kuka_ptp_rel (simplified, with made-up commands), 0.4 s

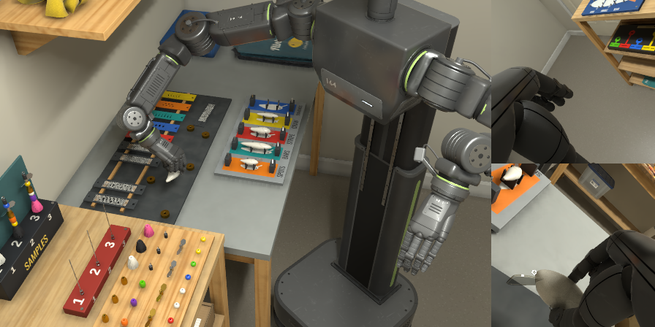R joints 72 53 -103 66 128 -78 -121, 454 -326 917, -3 2 -100, -52 85 3, 16, tips 13 18 104, 13 57 105, 5 37 55, -8 33 50, -18 33 45. L joints 118 104 -103 136 -109 77 -137, 381 390 1174, 0 0 -100, -99 -17 0, 81, tips 13 10 103, 18 -89 104, 3 -90 105, -11 -90 102, -24 -88 86. Torso joints 843. Base. Camera 1018 685 1963, -47 -58 -67, -76 65 -2

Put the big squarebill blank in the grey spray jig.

R: PTP_REL {A1 10.61, A2 2.57, A3 -7.83, A4 5.52, A5 3.88, A6 -1.04, A7 2.65}
R: GRIP(1.0)
R: SET_middle({middle_x 0.0, middle_y 0.5, middle_z -1.0})
R: SET_ring({ring_x 0.0, ring_y 0.8, ring_z -1.2})
R: SET_little({little_x -0.5, little_y 1.0, little_z -0.6})
L: PTP_REL {A1 -0.11, A2 -0.06, A3 -0.17, A4 -0.02, A5 -0.19, A6 -0.17, A7 0.10}
SET_torso({t1 1.0})
